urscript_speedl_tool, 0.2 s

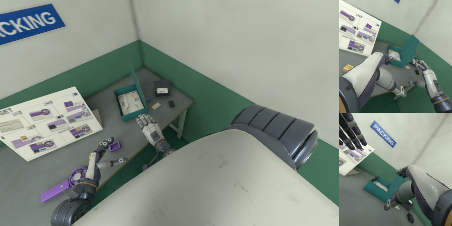R -137 557 279, -47 62 63, -37 -79 49, 96, tips 15 -12 123, 21 106 124, 4 106 125, -13 107 122, -28 104 102. L -224 510 151, 65 41 64, 68 7 -73, 96, tips 15 12 123, 21 -106 124, 4 -106 125, -13 -107 122, -28 -104 102. Base. Camera 1518, 0 83 55, 100 0 0

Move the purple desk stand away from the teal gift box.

speedl(in_tool([0.000, 0.000, 0.000, 0.00, 0.00, 0.00]), a=5) # right
rq_move(0) # right
set_thumb([0.000, 0.000, 0.000]) # right
set_index([0.000, 0.000, 0.000]) # right
set_middle([0.000, 0.000, 0.000]) # right
set_ring([0.000, 0.000, 0.000]) # right
set_little([0.000, 0.000, 0.000]) # right
speedl(in_tool([0.000, 0.000, 0.000, 0.00, 0.00, 0.00]), a=5) # left
rq_move(0) # left
set_thumb([0.000, 0.000, 0.000]) # left
set_index([0.000, 0.000, 0.000]) # left
set_middle([0.000, 0.000, 0.000]) # left
set_ring([0.000, 0.000, 0.000]) # left
set_little([0.000, 0.000, 0.000]) # left
set_base([0.014, -0.088, -0.03])
